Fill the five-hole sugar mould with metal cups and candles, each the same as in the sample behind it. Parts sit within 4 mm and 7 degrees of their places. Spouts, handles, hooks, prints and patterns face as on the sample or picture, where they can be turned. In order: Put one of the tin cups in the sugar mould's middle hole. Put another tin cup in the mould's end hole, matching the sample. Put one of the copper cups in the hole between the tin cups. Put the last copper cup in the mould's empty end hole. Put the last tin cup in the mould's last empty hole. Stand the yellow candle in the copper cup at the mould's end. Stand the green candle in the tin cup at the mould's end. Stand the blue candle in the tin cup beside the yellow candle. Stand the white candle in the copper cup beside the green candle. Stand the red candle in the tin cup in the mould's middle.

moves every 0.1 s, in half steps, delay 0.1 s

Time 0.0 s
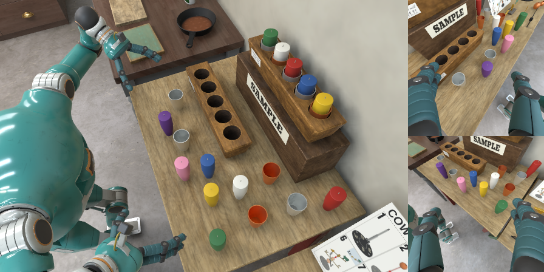C556 R461663299534566567589499455126t500425646i512574647m488574647e416684222 L439674432567563461444508418126t500575645i512426647m488426647e372695493

hold
B503498503
B509491512
B518484524
B526477534
B531472540
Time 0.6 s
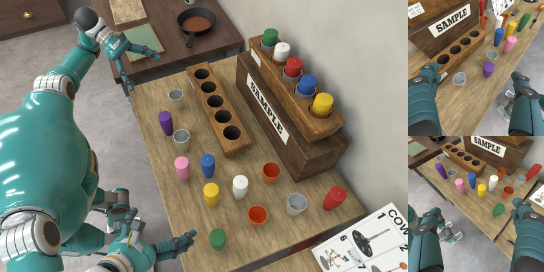C556 R475663301529566570593499462126t500425646i512574647m488574647e432684221 L442674432570563466451508413126t500575645i512426647m488426647e371695489

B532471542
B531472541
B528475536
B521481527
B513489517
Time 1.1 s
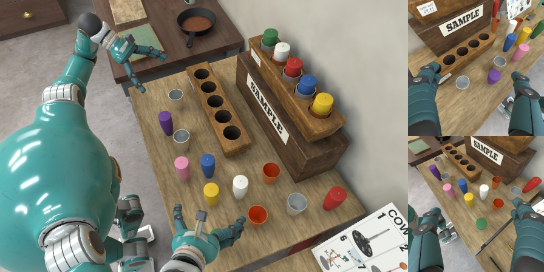C556 R497663305519566573597499475126t500425646i512574647m488574647e468684221 L448674431573564475462508408126t500575645i512426647m488426647e370695478

hold
hold
hold
hold
hold
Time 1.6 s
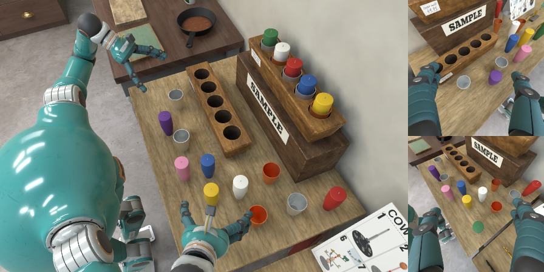C556 R498663306519566573597499476126t500425646i512574647m488574647e470684221 L447674432573563476463508408126t500575645i512426647m488426647e369695477

hold
hold
R514516509497508501500t500506500i500494500m500494500 L504492491502504501500t500494500i500506500m500506500
R529534518493516501500t500512500i500488500m500488500 L513488477503510503500t500488500i500512500m500512500
R537544524490524502500t500511500i500489500m500489500 L522504462506516507500t500488500i500512500m500512500
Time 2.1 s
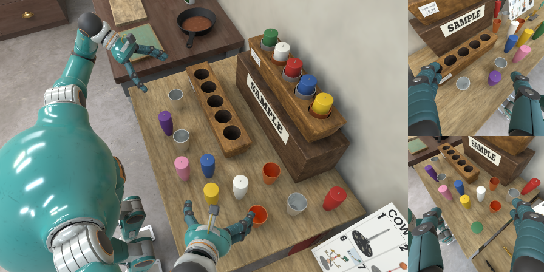C556 R503668309524568569595499468114t500434646i512565647m488565647e470683221 L449673428571565473458509410115t500567646i512435647m488435647e371691478

R541546526488530503500t500510499i500490499m500490499 L530526450507522508500t500490500i500511500m500511500
R539544525488532503500t500507500i500489500m500489500 L532538446509528509500t500493500i500511500m500511500
R537542526488534503500t500506500i500496500m500496500 L531544448509530509500t500495500i500511500m500511500
R537540526488534503500t500505500i500495500m500495500 L527544451509530509500t500495500i500504500m500504500
R535538525488532501500t500499500i500499500m500499500 L526542455509530509500t500494500i500504500m500504500
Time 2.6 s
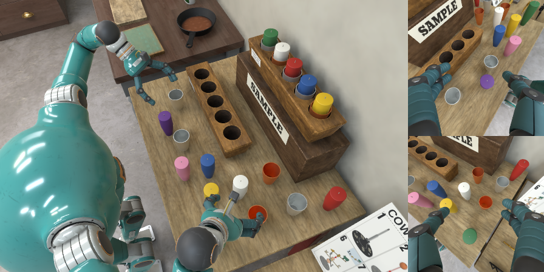C556 R513679315539576552582497443095t500443646i512555647m488555647e469666220 L456683415558573464437511423092t500557646i512448647m488448647e376677481

R525530518491522500500t500500501i500494500m500494500 L520532467508524506500t500496500i500500499m500500499e513440501
R518520508496516500500t500502500i500498500m500498500 L513522477505516504500t500501500i500504500m500504500e504446500
R515514505497514501500i500501500m500501500e451362530 L511516481503512503500t500500499i500502500m500502500e502446496
R515514509496512500500t500506500i500497500m500497500e447352553 L510516483503512503500t500498499i500501500m500501500e503444497
R515516511496512500500t500502500i500500499m500500499e470392559 L509516485504512502500t500494500i500505500m500505500e510454493
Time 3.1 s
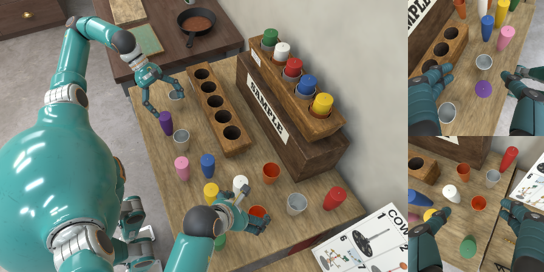C556 R518685318546580540571494430089t500446646i512553647m488553647e459630228 L460689408547578459425511435087t500554645i512450647m488450647e378661480

R516518512497512501500t500503500i500496500m500496500e494432555 L512518484503510503500t500496500i500501500m500501500e525482498
R521522512497512503500t500500499i500501500m500501500e506450554 L515522478505512504500t500495500i500504500m500504500e550516506
R522526515495512502500e517464554 L515526472505516504500t500499500i500498500m500498500e569544508
R520524514494514499500e522478548 L514528474504516506500t500501500e575556504
R518522513496512500500t500499500e524490538 L518532471506516507500e580560498
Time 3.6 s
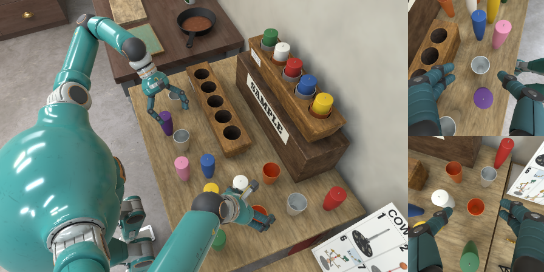C556 R524692322549582529561491422087t500447645i512551647m488551647e461617243 L464696401537582456416510447081t500550645i512452647m488452647e392666481

R516522512e525502523 L521540459506518505500t500501500
R514520509500502500500e522510510 L521540459506516505500
R509512504e515512500 L515530472
R502506501e509510495 L507518485
L501510494
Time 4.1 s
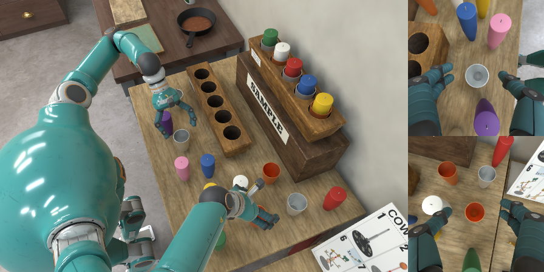C556 R527696323550582528560491420087t500447645i512551647m488551647e467619246 L468704394531584456411509455082t500550645i512451647m488451647e408677478

L501506498
hold
hold
hold
L500520500t500495500i500504500m500504500
L500542500t500488500i500512500m500512500
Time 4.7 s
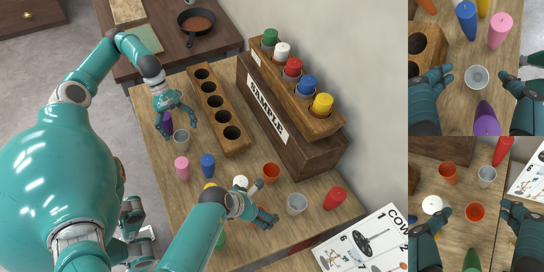C556 R527696323550582528560491420087t500447645i512551647m488551647e467619246 L468707394531584456411509455081t500549645i512451647m488451647e408678478

L501544498t500488500i500512500m500512500
L500534500i500512500m500512500
L500518500i500505500m500505500
Lt500496500i500505500m500505500
Lt500498500i500501500m500501500
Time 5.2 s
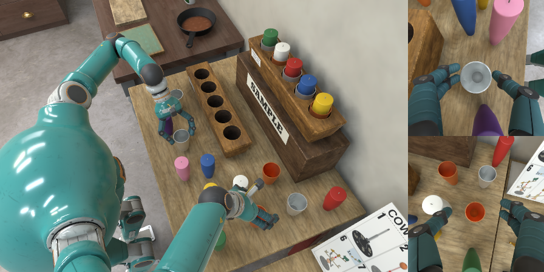C556 R527696323550582528560491420087t500447645i512551647m488551647e467619246 L468714394531584456411509455056t500538646i512465647m488464647e407682478

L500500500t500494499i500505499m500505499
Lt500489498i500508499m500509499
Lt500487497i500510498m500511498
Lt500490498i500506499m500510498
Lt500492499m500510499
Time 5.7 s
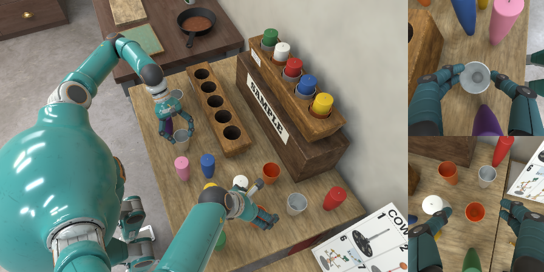C556 R527696323550582528560491420087t500447645i512551647m488551647e467619246 L468714394531584456411509455046t500533645i512474645m488465647e407682478

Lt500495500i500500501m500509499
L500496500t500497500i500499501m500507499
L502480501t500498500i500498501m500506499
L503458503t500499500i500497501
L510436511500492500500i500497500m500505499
